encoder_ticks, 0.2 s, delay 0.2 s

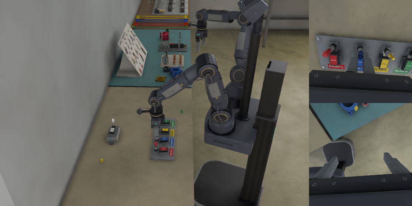R joints -12 3 -27 89 -18 83 -14, 375 -390 246, 0 0 -100, 0 -100 0, 110. L joints 15 11 -12 112 -20 50 6, 354 389 72, 1 0 -100, 35 -94 0, 11. Torso joints 498. Base. Camera -230 1576 1177, 37 -74 -57, -90 -43 -3
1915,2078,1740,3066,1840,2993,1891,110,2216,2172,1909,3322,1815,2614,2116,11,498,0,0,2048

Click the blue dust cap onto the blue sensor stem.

1914,2079,1742,3062,1839,2998,1893,110,2226,2196,1904,3332,1816,2580,2112,6,496,0,0,2048
